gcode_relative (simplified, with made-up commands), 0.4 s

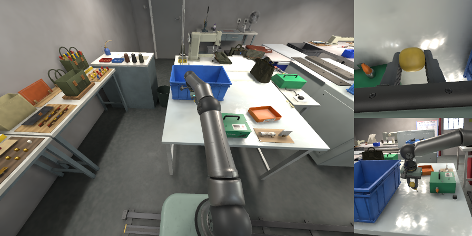R 761 7 116, 2 -34 -94, 99 -13 6, 32. Base. Camera 13 152 704, 69 2 -72, 2 -100 0

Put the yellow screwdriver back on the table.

G91 G1 X8.1 Y30.0 Z-57.0 A11.3 B-0.8 C0.4 S29.9
